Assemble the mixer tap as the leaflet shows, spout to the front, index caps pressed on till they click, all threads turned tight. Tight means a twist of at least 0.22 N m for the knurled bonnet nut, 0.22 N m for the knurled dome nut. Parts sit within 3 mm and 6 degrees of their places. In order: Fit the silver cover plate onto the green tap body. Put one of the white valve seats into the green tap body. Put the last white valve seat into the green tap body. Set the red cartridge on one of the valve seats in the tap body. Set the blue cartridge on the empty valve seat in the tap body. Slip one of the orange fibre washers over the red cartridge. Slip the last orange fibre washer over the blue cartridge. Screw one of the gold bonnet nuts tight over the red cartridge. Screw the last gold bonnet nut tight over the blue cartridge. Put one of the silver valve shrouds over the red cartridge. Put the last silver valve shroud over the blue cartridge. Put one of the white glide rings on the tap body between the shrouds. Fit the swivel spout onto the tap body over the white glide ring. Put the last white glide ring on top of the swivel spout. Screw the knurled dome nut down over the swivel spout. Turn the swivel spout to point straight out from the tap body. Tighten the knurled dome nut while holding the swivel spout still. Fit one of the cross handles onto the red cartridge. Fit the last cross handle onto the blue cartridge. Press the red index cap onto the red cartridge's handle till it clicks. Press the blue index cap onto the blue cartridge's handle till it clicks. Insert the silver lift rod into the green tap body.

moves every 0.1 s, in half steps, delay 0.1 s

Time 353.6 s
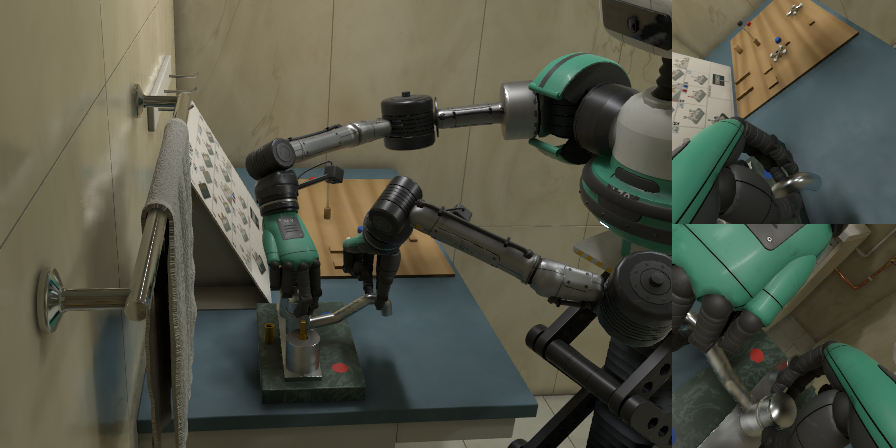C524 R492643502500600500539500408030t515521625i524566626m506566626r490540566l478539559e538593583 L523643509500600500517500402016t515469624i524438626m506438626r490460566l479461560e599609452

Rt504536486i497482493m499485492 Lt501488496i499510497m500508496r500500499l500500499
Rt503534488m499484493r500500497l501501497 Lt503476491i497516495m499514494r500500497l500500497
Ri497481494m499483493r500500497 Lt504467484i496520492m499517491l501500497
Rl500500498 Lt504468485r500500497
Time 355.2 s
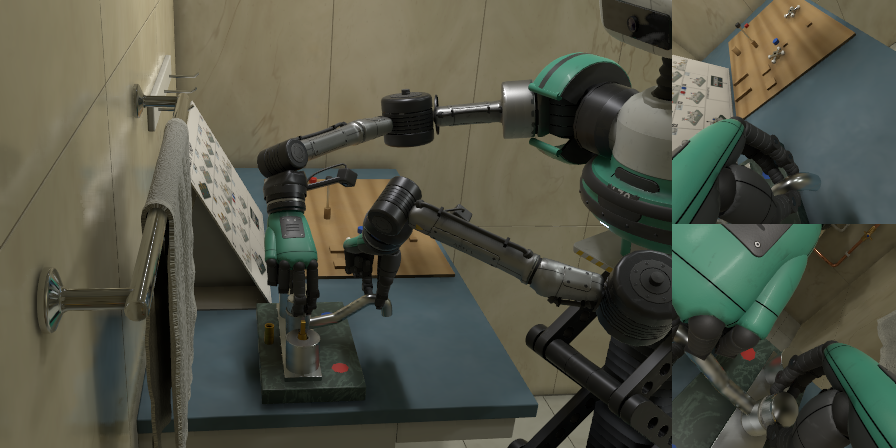C524 R493643503500600500518500402024t511526624i525564625m506566625r490542556l478542551e538594589 L524643509500600500515500401012t515467624i524440626m504440625r490459556l478459551e599609452

R500498500500536500500t508527491m500486494 Li496520492r500498500
R498498501498524501500t511530490i496485495m500484493 L500500496498502501500
R497500499t513533488i496484494m499482492
R497500499500502500500
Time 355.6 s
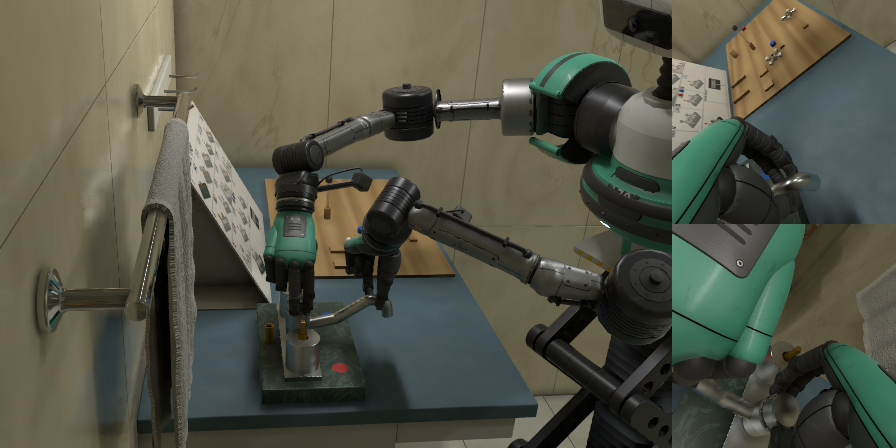C524 R493643503500600499498499400023t508526623i525563625m507567625r490543556l478542551e539592595 L524643509500600500513500401012t514467624i522440626m504440625r490457556l478458551e599609452

Rt515533488
R497498499500504500500t516533487
R497498499500516500500 L498500496500500500500
R497500499500528500500 L499500494500502500500
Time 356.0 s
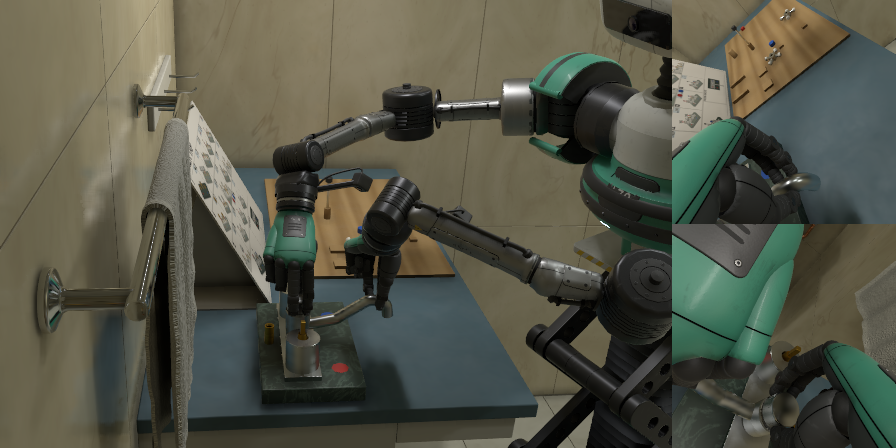C524 R493643503500600499497499400023t508526623i525563625m506566625r490543556l478542551e539592596 L524643508500600500513500401012t514467624i522440626m504440625r490457556l478458551e599609452

R497500499500534500500t517534487i496483493 L499500494500504500500
R497498499501534502500e501482515 Lt504469486m501517491
R496498500501522502500t519534487m499481492 L498500496
R496498500500510500500
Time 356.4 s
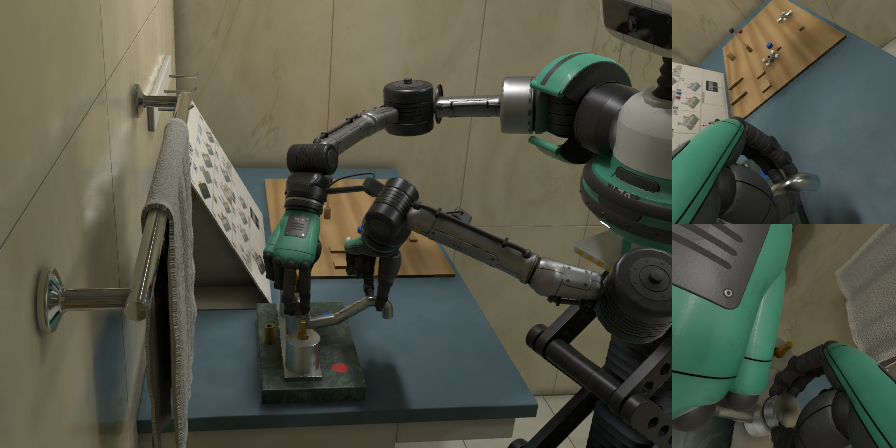C524 R493643503500600500476500403023t506526623i525561625m506567625r490543556l478542551e539591599 L524643508500600500511500401012t514467624i522440626m503440625r490457556l478458551e599609452

Rt521535486
hold
Rt514527492i497488496m500486494 Lt502476490i499515494m502514493
Rt506509499i498496499m500495499 Lt501491497i500505498m501505498
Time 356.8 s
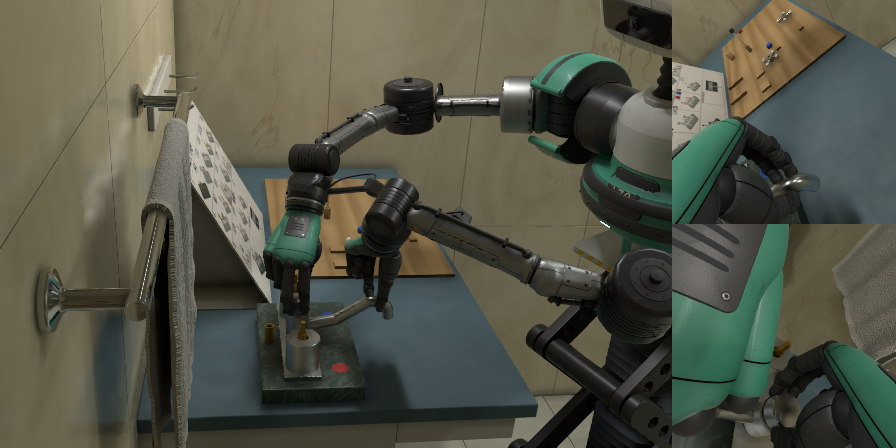C524 R493643503500600499475499403023t507526623i525561625m505567625r490543556l478542551e539590599 L524643508501600500511500401012t514467624i522441626m503440625r490457556l478458551e599609452

Rt500499500i500501500m500501500 Lt500501500i500499500m499500500
R496500502t500499500i500501500 Li499498500m499498500
R496500502t500499500i500502500m500502500 Lt500501500i499498500m499498500
Rt501498500i500502500m500502500 Lt500501500i499498500m500498500
